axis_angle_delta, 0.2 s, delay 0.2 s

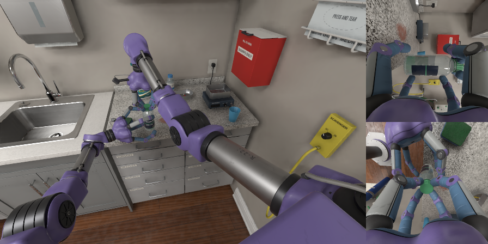R 770 -181 1094, 0 0 -100, 55 -84 0, 30, tips 0 -25 179, 24 2 178, -3 25 178, -25 -2 179. L 768 -174 1004, 16 -99 -1, 71 11 70, 114, tips 0 67 179, 68 0 179, 0 -67 178, -68 0 178. Head -27 40. Camera 96 -39 1540, 69 -35 -64, -45 -89 0

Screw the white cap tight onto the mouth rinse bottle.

right position: 0.0 0.0 0.1; gripper: 1.5; thumb: 0.0 1.3 -0.7; index: -1.5 -0.3 -0.8; middle: 0.1 -1.6 -0.8; ring: 2.2 0.2 -1.2
left position: -0.4 2.4 0.1; thumb: 0.0 0.0 0.0; index: 0.0 0.0 0.0; middle: 0.0 0.1 0.0; ring: 0.0 0.0 0.0
head: -0.1 0.0
